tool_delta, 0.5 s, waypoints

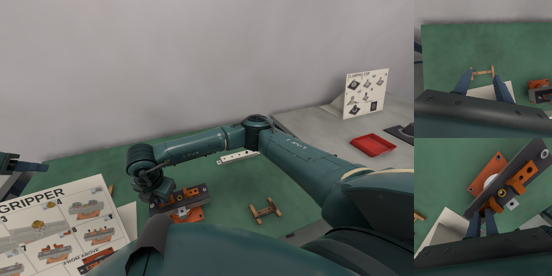R -151 459 195, -1 100 0, 96 1 -27, 12. L -488 322 224, 1 87 49, 100 -1 0, 48. Base. Head -17 43. Camera 1426, 0 68 73, 100 0 0

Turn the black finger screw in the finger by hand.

R499500498500499581488 L500500500 B500500500
